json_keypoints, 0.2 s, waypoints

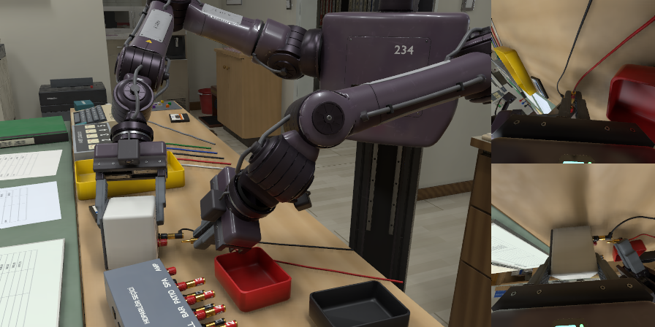R 612 -291 64, 60 38 -71, -53 85 0, 75. L 569 -192 31, -20 -68 -71, 68 43 -60, 8. Camera 1117 129 368, -86 -39 -32, -41 91 0
{"right": {"points": [540.5, -336.0, 149.2, 637.6, -331.0, 64.3, 587.2, -250.6, 64.5]}, "left": {"points": [593.1, -111.2, 116.0, 578.6, -186.5, 22.7, 560.0, -198.4, 39.2]}}

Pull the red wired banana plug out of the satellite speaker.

{"right": {"points": [540.5, -336.1, 149.1, 644.6, -342.7, 64.1, 580.0, -239.3, 64.3]}, "left": {"points": [592.9, -111.9, 133.6, 577.1, -183.3, 37.9, 563.2, -192.4, 49.1]}}
